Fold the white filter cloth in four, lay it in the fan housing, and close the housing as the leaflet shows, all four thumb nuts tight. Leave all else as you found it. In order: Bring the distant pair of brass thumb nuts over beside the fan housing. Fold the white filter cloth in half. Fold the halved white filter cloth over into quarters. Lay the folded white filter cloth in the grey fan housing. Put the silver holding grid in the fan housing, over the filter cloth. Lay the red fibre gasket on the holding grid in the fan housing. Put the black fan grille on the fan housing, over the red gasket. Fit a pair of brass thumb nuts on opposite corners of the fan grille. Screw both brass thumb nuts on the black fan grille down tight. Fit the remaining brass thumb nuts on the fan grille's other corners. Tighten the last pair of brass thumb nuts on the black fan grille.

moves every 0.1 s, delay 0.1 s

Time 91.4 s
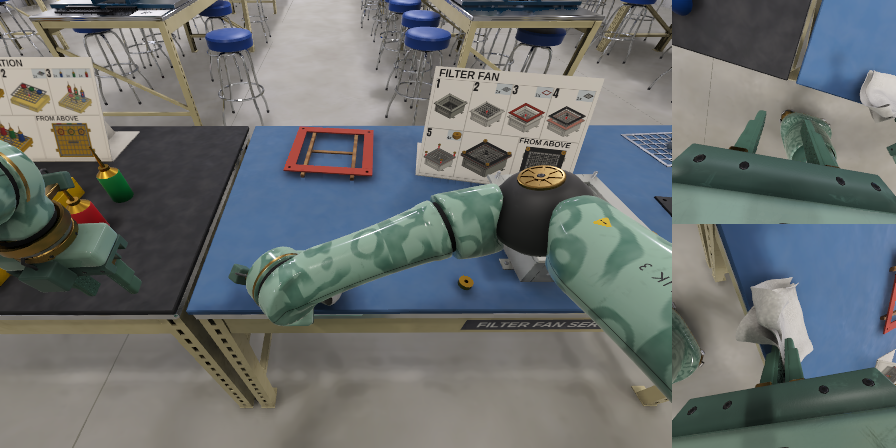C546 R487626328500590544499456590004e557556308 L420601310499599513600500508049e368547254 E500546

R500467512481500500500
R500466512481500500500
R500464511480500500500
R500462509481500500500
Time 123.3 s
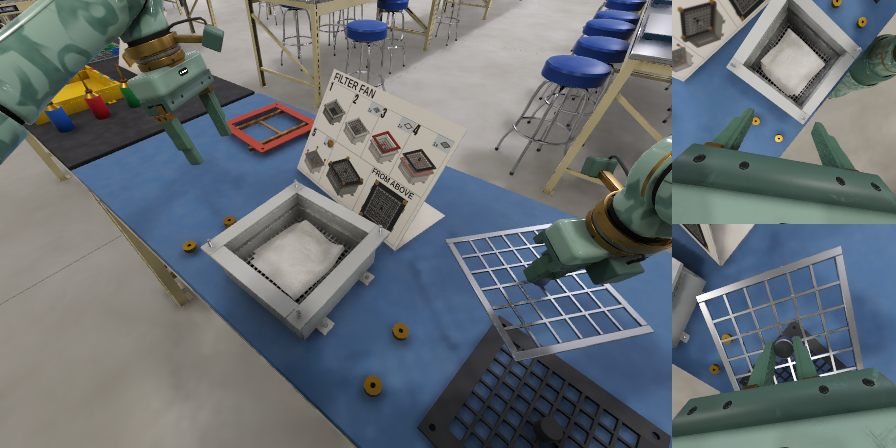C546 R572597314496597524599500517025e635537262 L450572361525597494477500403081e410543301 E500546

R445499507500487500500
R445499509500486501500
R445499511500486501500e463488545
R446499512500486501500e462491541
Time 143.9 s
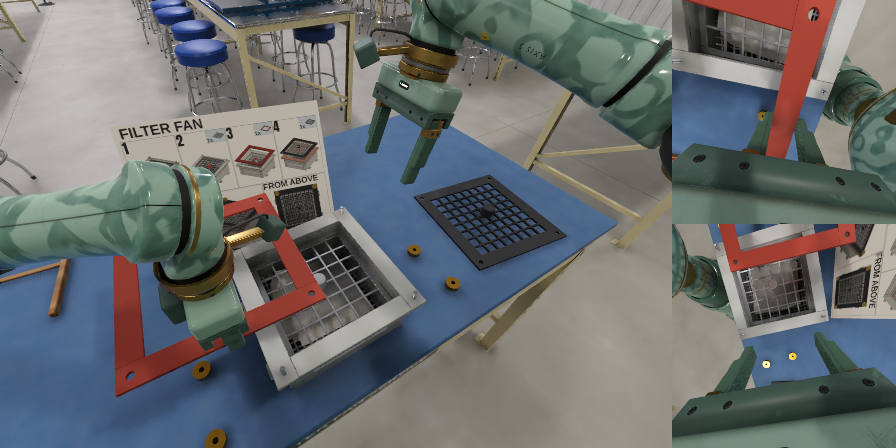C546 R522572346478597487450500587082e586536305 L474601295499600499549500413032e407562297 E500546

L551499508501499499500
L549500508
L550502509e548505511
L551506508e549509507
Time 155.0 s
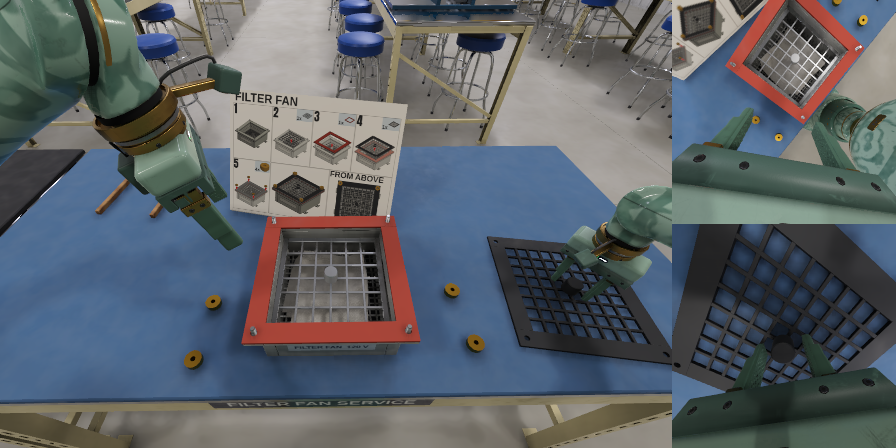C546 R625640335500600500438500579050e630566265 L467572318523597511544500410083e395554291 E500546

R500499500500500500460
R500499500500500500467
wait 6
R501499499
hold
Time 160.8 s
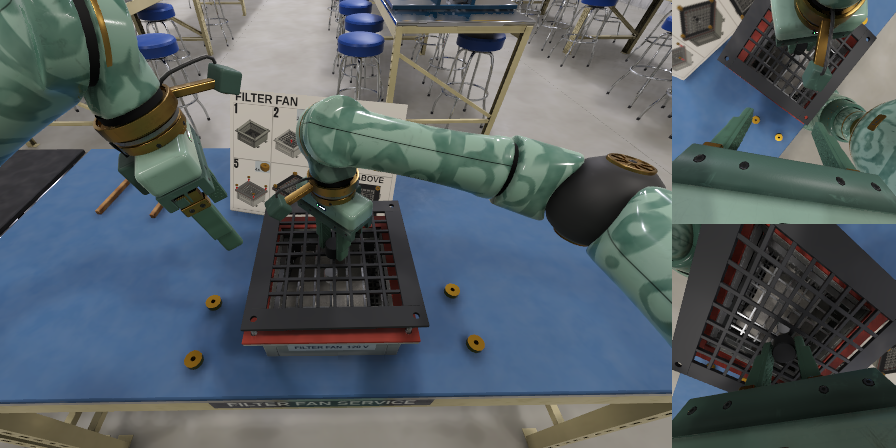C546 R501605331499600499427500569029e570555308 L468572318523597511544500410083e395554291 E500546

hold
hold
hold
R498504496501500501500
R496509494
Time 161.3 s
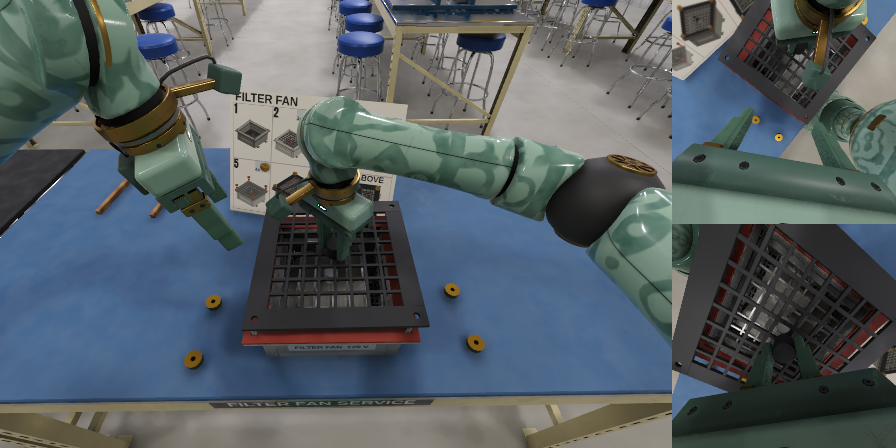C546 R501605331499600500427500569029e570556307 L468572318523597511544500410083e396554291 E500546

R497507495
R499502497501500500500
R500499499
hold
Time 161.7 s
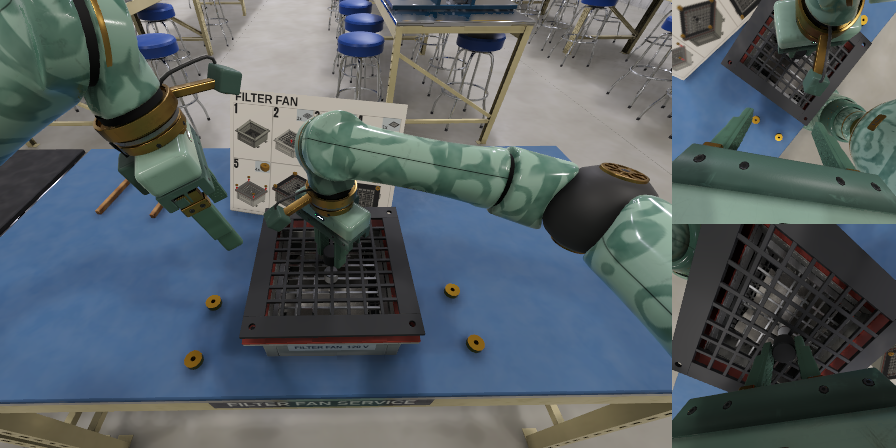C546 R500608329498600501427498569029e570558307 L468572318523597511544500410083e396554291 E500546

hold
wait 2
R499498499
hold
hold
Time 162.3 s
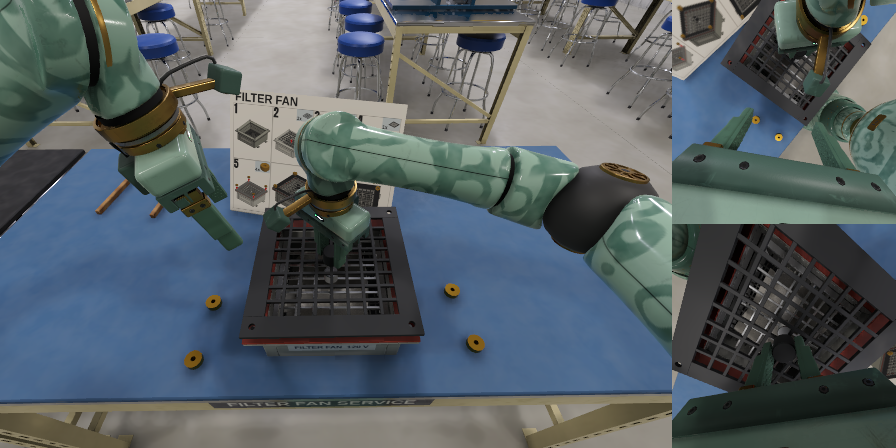C546 R500608329498600501427498569029e570557307 L468572318523597511544500410083e396554291 E500546

hold
R501503499500501500500
R501506500
R501507500
R501507499
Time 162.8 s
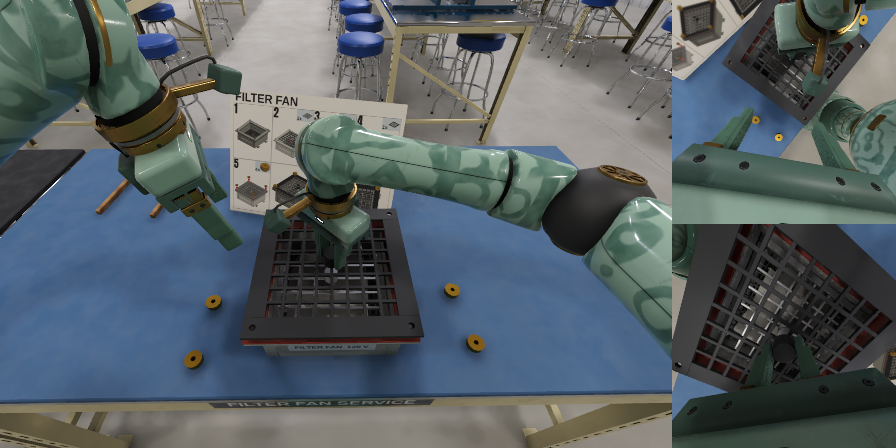C546 R500610329498600501428498569030e570559307 L468572318523597511544500410083e395554291 E500546

R501507499
R500507499
hold
R500502499
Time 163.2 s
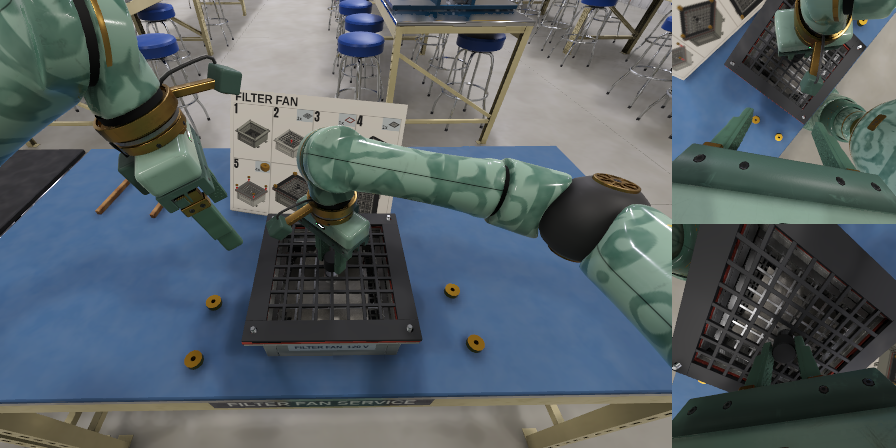C546 R500613329499600501428499569030e570561307 L468572318523597511544500410083e396554291 E500546

hold
hold
R500502499500500500521
hold
hold
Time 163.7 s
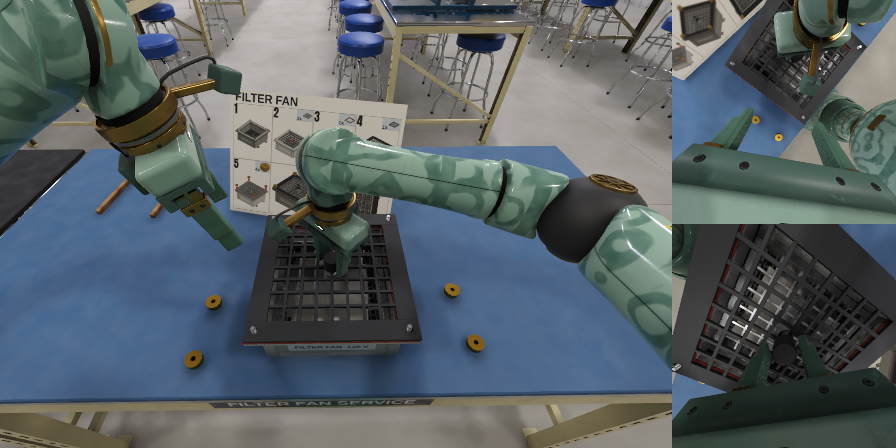C546 R500614329499600500428499569051e569561307 L468572318523597511544500410083e396554291 E500546

hold
R500491500
R500476500
R500465499
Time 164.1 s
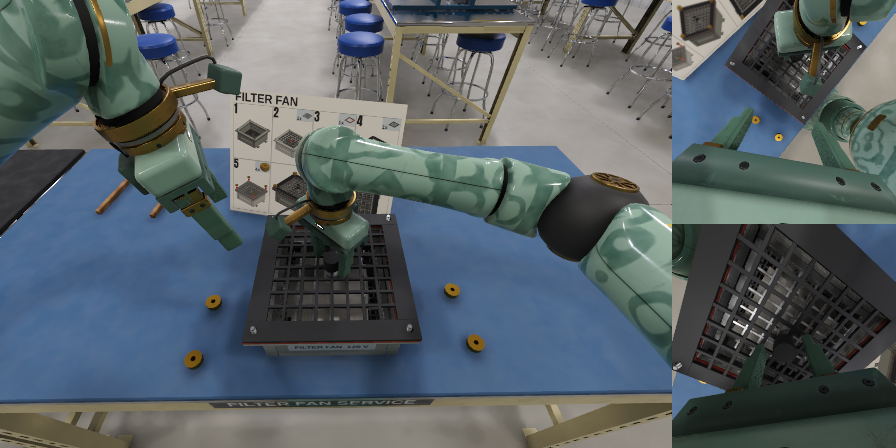C546 R500609329499600501428499569051e570558307 L468572318523597511544500410083e395554291 E500546

R500463499
R500471499
R500486500
R500496500
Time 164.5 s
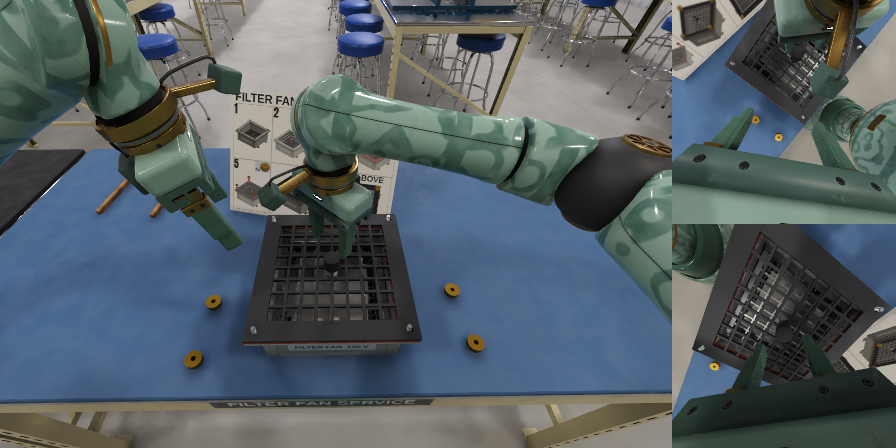C546 R500598329499600501428499569051e570550308 L468572318523597511544500410083e396554291 E500546

hold
hold
R523501500500487500500 L493513494497490501493
R545502501500474500500 L485526489494479501485e485510486
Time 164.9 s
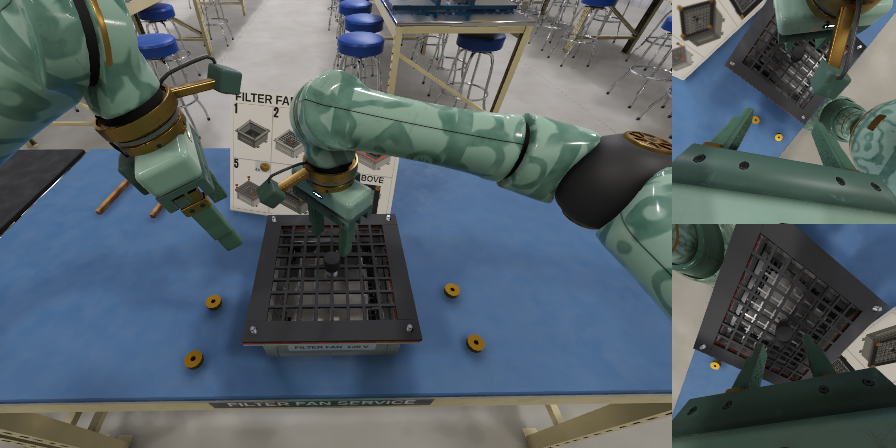C546 R504598330499600501423499564051e573550308 L467574318522597511549499413079e395555290 E500546

R555502501500468500500 L482532486493474502500e482513482
R555502501500467499500 L482531485493474502493
R554502501500467499500 L481532485493474502500
R554502501500467499500e540517481 L481532486494474503493
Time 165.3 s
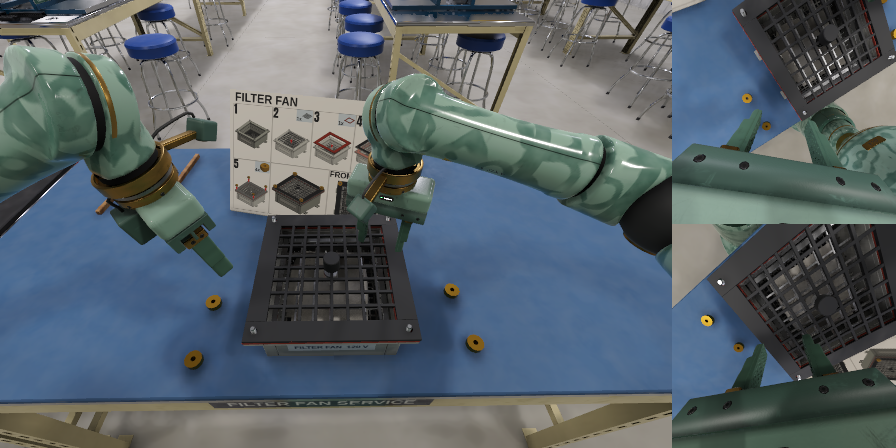C546 R526599331499600501403499523051e593556302 L459588312516598508578492438061e387559283 E500546

R555502502500467499500 L482532486494474503500
R554503502500467499500 L482532486494474503500
R550505501500467499500 L481531486495474503500
R544509501499468499500 L481531486496474504500
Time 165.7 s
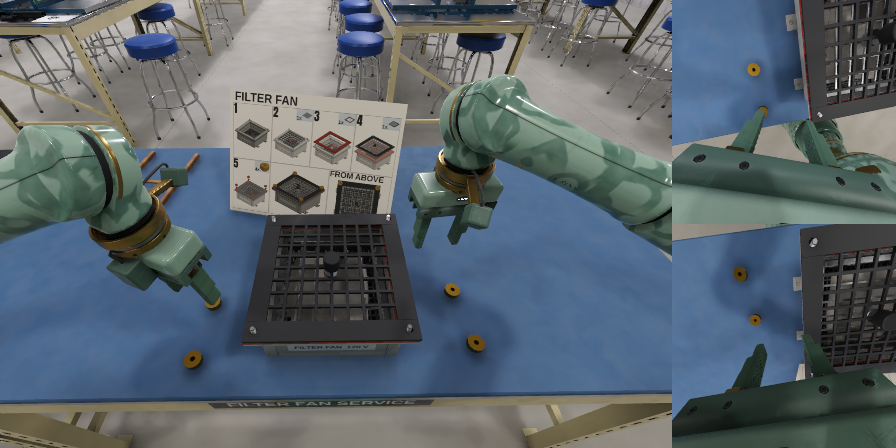C546 R549600331499600501403499475051e608563292 L451601306509599504596492473054e381562275 E500546

R537519501499468499500 L482532486496474504500
R530530501500467499500 L482532486496474504497e492510482
R519541501500467499500 L481531486497474504497
R509545500500470500500e492542482 L483529487497475504500
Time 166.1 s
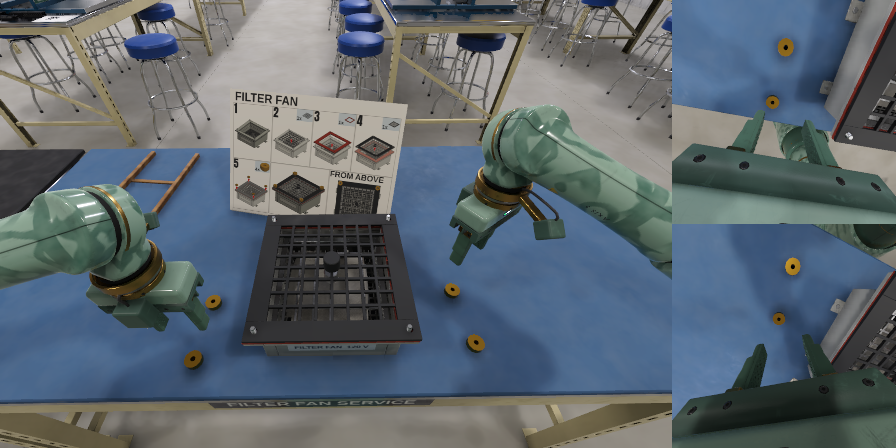C546 R561612332500600500426500433051e612574284 L443615300502600501599498511051e377566267 E500546

R503532499500481500500 L489518492498484503500
L496506497
hold
hold
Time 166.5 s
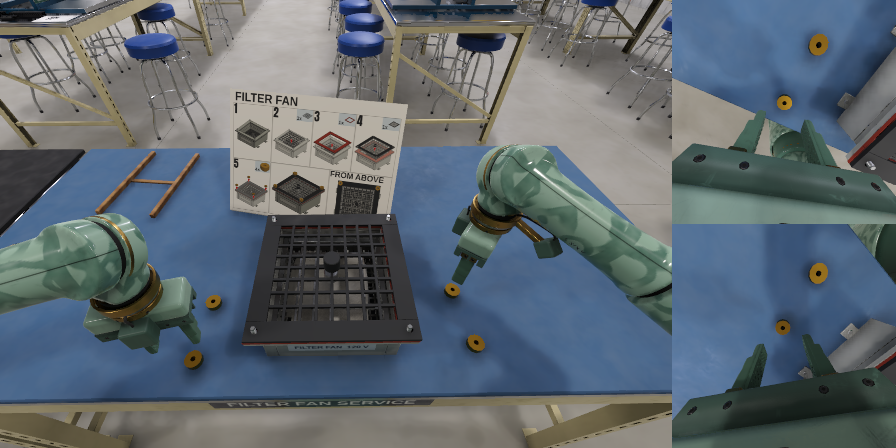C546 R562620332500600500438500422051e610582281 L440620298500600499597500525051e376567265 E500546

hold
hold
hold
R500520501 L501519501
R501539501 L501538501
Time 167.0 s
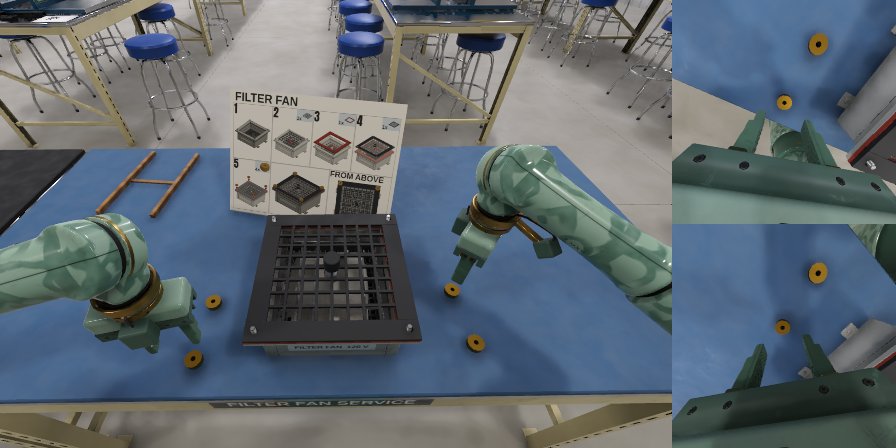C546 R562623332500600500438500422051e609584280 L440623299500600500597501525051e377568265 E500546

R502542501 L501541500
R502534501 L501532500
R501527500 L500526500
R500522499 L500522499
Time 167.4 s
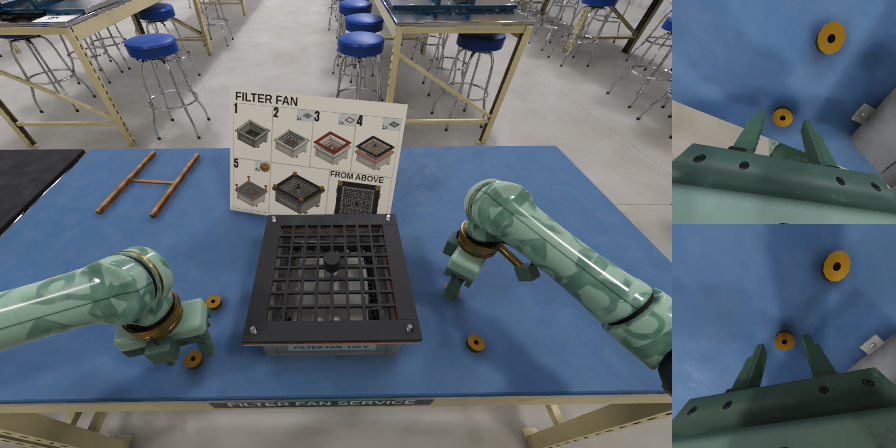C546 R563639333500600499438499422051e606592275 L440638299499600499597501525051e379575263 E500546

R500513499 L500513499
Re497505497
hold
R500499500500500500460 L500499500500500499460
